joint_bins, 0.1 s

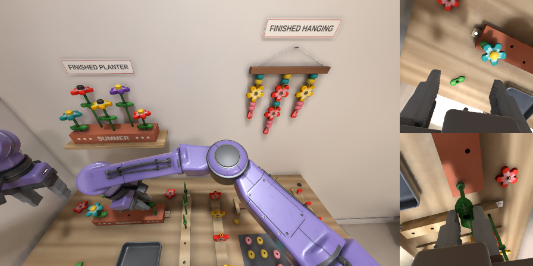R joints 104 -18 78 69 -32 -124 48, 406 122 141, 3 -34 -94, 98 -19 10, 19. L joints 148 75 46 110 -33 -120 75, 438 378 241, 0 0 -100, 5 -100 0, 63. Torso joints 713. Base. Camera 135 -19 643, 78 -18 -60, -22 -97 0

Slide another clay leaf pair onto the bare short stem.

125 129 128 129 125 129 128 0 128 128 128 128 128 128 128 172 128 128 128 128
